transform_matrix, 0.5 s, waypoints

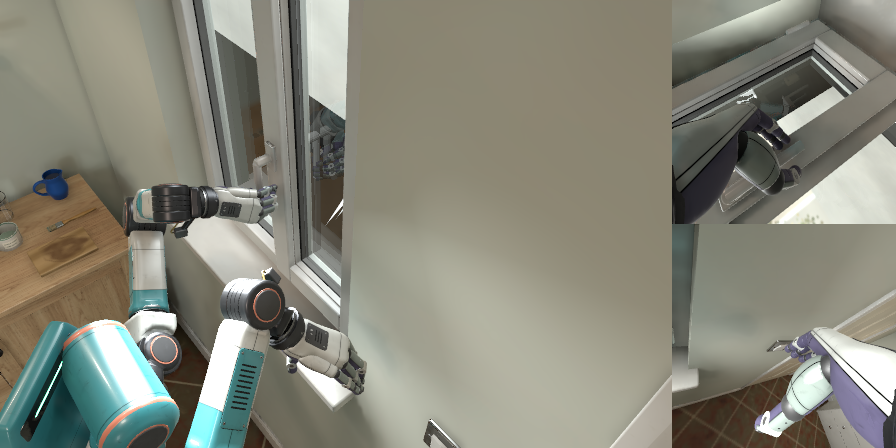R 447 64 1374, 0 0 -100, 100 0 0, 93, tips 15 -10 122, 21 103 119, 4 105 123, -13 105 119, -28 101 98. L 259 474 1375, 25 91 -33, -93 32 18, 35, tips 15 -20 122, 21 -70 123, 4 -70 123, -12 -70 120, -28 -74 108. Camera 496 -427 2222, -5 70 -71, 100 9 1
right matrix: 0.001 1.000 -0.002 0.447 1.000 -0.001 0.001 0.064 0.001 -0.002 -1.000 1.374; gripper: 0.093; thumb: 0.015 -0.010 0.122; index: 0.021 0.103 0.119; middle: 0.004 0.105 0.123; ring: -0.013 0.105 0.119; little: -0.028 0.101 0.098
left matrix: -0.267 -0.931 0.248 0.259 -0.267 0.319 0.909 0.474 -0.926 0.176 -0.334 1.375; gripper: 0.035; thumb: 0.015 -0.020 0.122; index: 0.021 -0.070 0.123; middle: 0.004 -0.070 0.123; ring: -0.012 -0.070 0.120; little: -0.028 -0.074 0.108

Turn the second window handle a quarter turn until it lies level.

right matrix: 0.001 1.000 -0.001 0.447 1.000 -0.001 0.001 0.064 0.001 -0.001 -1.000 1.374
left matrix: -0.267 -0.932 0.246 0.261 -0.267 0.317 0.910 0.484 -0.926 0.177 -0.333 1.372; gripper: 0.017; thumb: 0.015 -0.029 0.122; index: 0.021 -0.060 0.122; middle: 0.004 -0.060 0.123; ring: -0.012 -0.058 0.120; little: -0.028 -0.065 0.108
